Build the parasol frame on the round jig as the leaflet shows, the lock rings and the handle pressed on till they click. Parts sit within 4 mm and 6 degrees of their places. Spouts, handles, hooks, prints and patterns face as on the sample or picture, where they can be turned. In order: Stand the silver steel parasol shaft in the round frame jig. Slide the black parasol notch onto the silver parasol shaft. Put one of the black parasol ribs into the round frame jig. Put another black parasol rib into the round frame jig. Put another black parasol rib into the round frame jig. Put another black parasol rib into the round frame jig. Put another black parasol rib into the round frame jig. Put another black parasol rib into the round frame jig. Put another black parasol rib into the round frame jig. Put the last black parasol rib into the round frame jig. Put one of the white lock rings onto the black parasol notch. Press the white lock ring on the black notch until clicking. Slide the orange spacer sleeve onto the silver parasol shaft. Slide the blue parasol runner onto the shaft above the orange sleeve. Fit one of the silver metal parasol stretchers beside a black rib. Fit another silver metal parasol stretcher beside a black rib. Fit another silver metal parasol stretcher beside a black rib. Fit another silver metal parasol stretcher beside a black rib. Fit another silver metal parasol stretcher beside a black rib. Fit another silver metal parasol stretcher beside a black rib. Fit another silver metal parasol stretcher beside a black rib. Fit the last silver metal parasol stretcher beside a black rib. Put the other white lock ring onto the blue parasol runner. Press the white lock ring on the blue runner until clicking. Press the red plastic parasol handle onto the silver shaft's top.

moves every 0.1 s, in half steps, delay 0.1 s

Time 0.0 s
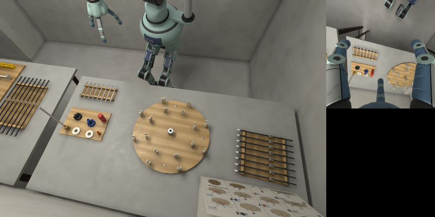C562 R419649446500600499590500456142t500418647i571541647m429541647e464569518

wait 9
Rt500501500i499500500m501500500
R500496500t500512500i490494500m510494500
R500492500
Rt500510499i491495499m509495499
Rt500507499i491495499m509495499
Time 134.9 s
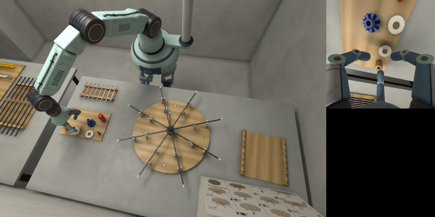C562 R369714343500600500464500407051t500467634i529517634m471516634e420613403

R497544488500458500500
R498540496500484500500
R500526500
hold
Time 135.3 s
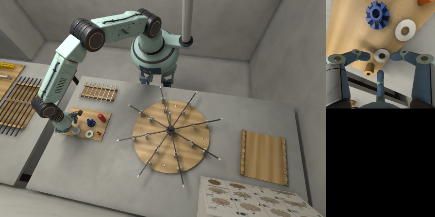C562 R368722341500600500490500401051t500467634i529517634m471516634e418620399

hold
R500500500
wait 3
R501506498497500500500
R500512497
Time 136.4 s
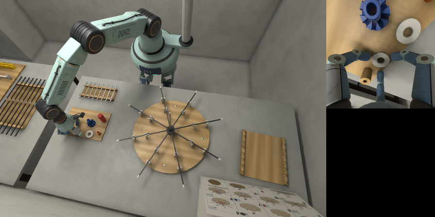C562 R368727340500600498490498400051t500467634i529517634m471516634e418622399

R500508500
hold
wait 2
Rt500505498i496498498m505498498
hold
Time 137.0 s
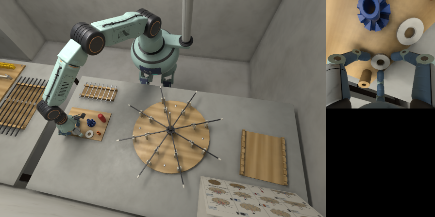C562 R368729340500600498490498400051t500467634i529517634m471516634e418624398

Rt500504499i496498499m504498499
Ri495497500m504497500
Rm504497500
Rt500496501i495497500m504497500
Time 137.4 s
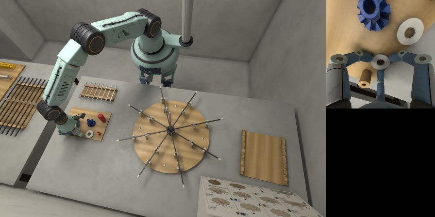C562 R368729340500600498490498400041t500471633i524514633m476514633e418624398

Rt500504499i498499499m502499499
Rt500507498i495498497m504498497
R500490500
R500472500m505498497
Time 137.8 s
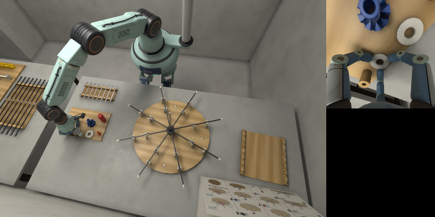C562 R368729340500600498490498400037t500472633i523513633m477512633e418623398

R490452503500504500500t500505498i495496497
R476440509500510500500i494496497m506497497
R456442515500516500500t500506497i493495496m507496496
R441454518500522500500
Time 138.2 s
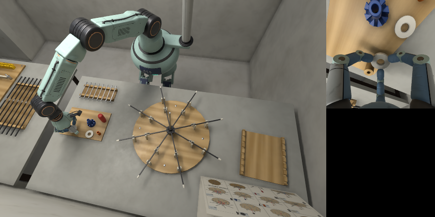C562 R367721340500600498488498401037t500473633i523513633m477513632e418619400

R445478516500522500500t500507497i492495495m508496496
R467506510500514500500t500508496i491494494m509495495
R489518504
hold
